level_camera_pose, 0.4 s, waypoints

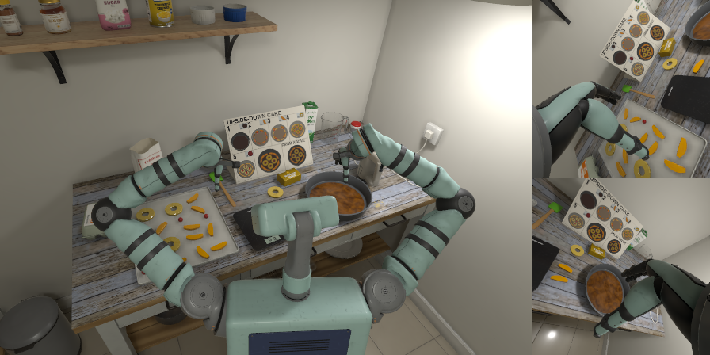R 269 623 827, 0 100 -1, -6 1 100, 81, tips 13 -10 103, 18 89 104, 3 90 105. L -132 643 795, 0 100 0, 6 0 -100, 81, tips 13 10 103, 18 -89 104, 3 -90 105. Base. Camera 964, 2 62 78, 100 -4 0
R567656457500600499494501600081t500500500i500500500m500500500 L467661449500600500506500400081t500500500i500500500m500500500 B500500500

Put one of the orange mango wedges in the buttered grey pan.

R567656456500600500494500600081 L467660448500600500506500400064i496500500m501552470
